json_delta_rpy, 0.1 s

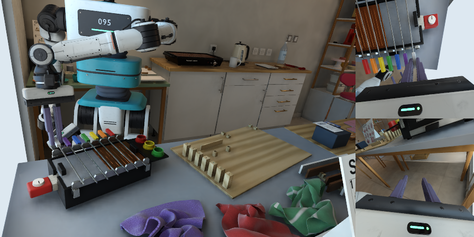R 298 -33 676, 42 82 -39, 71 -56 -43, 50. L 476 -73 855, 14 10 -98, 61 -79 1, 11. Base. Camera 1137 244 1241, -92 8 -38, 4 99 11

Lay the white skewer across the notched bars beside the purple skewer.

{"left": {"position": {"x": -0.1, "y": -0.1, "z": -2.9}, "grip": 0.00}}
